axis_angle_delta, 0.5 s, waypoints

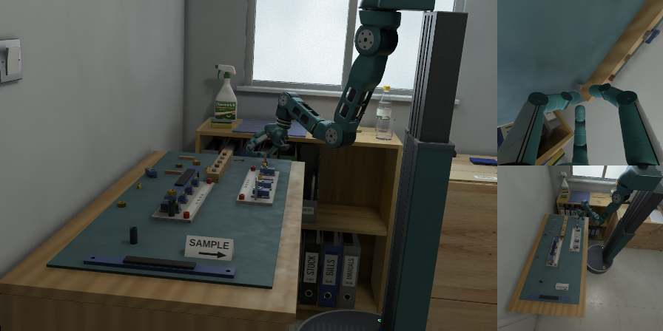R 474 -231 899, 76 8 -64, 64 6 77, 23, tips 0 -9 146, 22 13 153, -22 12 152. Base. Camera 302 1755 1409, 9 -96 -27, -99 -10 5

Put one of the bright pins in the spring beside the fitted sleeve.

position: 2.0 0.0 -1.4; rotation: 0.03 -0.36 -0.93 0.4; gripper: 2.2; thumb: 0.0 1.7 -1.3; index: 0.0 0.0 0.0; middle: 0.0 0.0 0.0
base: 0.0 0.0 0.0
